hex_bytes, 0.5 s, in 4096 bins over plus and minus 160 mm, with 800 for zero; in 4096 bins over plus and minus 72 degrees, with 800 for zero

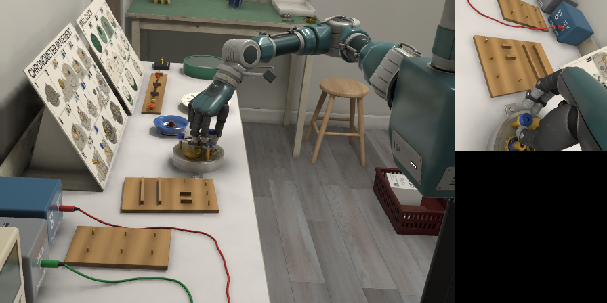R -2 548 1208, -4 100 -5, -62 -6 -78, 22, tips 15 28 124, 24 65 125, 7 65 125, -10 40 66, -21 39 60. Camera 623, 3 43 90, 100 -8 0

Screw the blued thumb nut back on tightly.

8048037FF802872248C48800800800800800800800800800800800800800800800
